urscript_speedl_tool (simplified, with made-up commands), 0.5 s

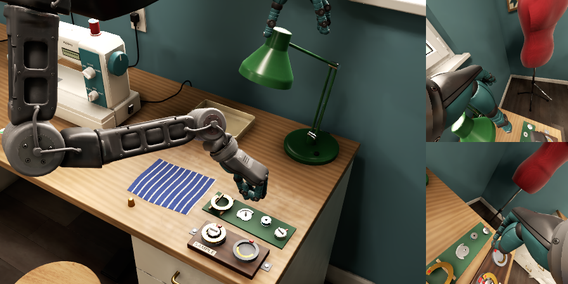R 90 791 803, 1 100 -1, 94 -2 -34, 0, tips 15 39 123, 17 53 123, 6 43 73, -10 40 65. L 167 403 881, 4 96 -27, -99 0 -15, 96, tips 15 12 123, 21 -106 124, 4 -106 125, -13 -107 122. Base. Camera 917, 0 62 79, 100 0 0

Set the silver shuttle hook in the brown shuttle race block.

right: speedl(in_tool([0.090, -0.026, 0.120, 0.02, -0.01, -0.46]), a=5)
right: rq_move(244)
right: set_thumb([0.000, 0.000, 0.000])
right: set_index([0.000, 0.000, 0.000])
right: set_middle([0.000, 0.000, 0.000])
right: set_ring([0.000, 0.000, 0.000])
left: speedl(in_tool([0.000, 0.000, 0.000, 0.00, 0.00, 0.00]), a=5)
left: rq_move(0)
left: set_thumb([0.000, 0.000, 0.000])
left: set_index([0.000, 0.000, 0.000])
left: set_middle([0.000, 0.000, 0.000])
left: set_ring([0.000, 0.000, 0.000])
set_base([0.000, 0.000, 0.000])
